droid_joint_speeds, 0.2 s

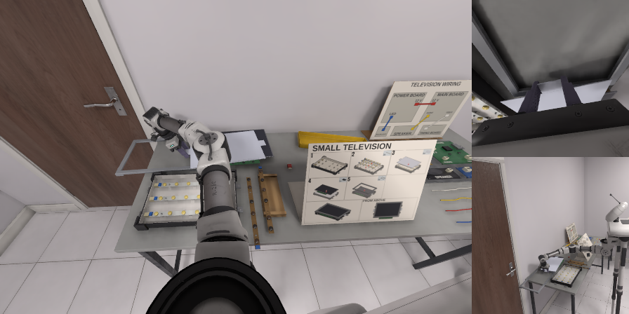R joints 13 88 -100 50 78 -96 -48, 898 59 37, -2 -37 -93, 100 -7 0, 39. Torso joints 634. Base. Camera 249 -20 627, 68 -18 -72, -25 -97 0

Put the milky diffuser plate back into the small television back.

[0.04, 0.14, 0.11, 0.11, 0.03, -0.17, 0.01, 0.73, 0.000, 0.000, 0.000, 0.00]
